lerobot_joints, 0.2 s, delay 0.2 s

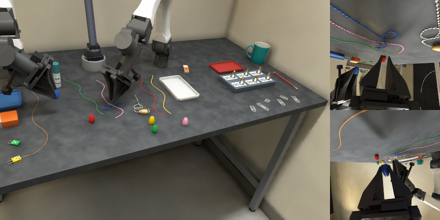R joints -6 -19 140 39 38 -65, 298 -214 76, 29 76 -58, -93 36 0, 19. L joints 47 10 119 10 79 -12, 326 -24 41, 29 -60 -75, 90 44 0, 15. Camera 1101 -306 582, -69 44 -57, 46 88 12
{"right_j1.pos": -5.8, "right_j2.pos": -19.3, "right_j3.pos": 140.1, "right_j4.pos": 39.3, "right_j5.pos": 38.1, "right_j6.pos": -65.1, "right_grip.pos": 25, "left_j1.pos": 47.4, "left_j2.pos": 10.5, "left_j3.pos": 119.2, "left_j4.pos": 10.1, "left_j5.pos": 79.0, "left_j6.pos": -12.3, "left_grip.pos": 20}

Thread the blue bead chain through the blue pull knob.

{"right_j1.pos": -5.9, "right_j2.pos": -19.3, "right_j3.pos": 140.1, "right_j4.pos": 39.3, "right_j5.pos": 38.1, "right_j6.pos": -65.5, "right_grip.pos": 24, "left_j1.pos": 47.3, "left_j2.pos": 10.8, "left_j3.pos": 120.4, "left_j4.pos": 8.7, "left_j5.pos": 79.0, "left_j6.pos": -12.4, "left_grip.pos": 20}
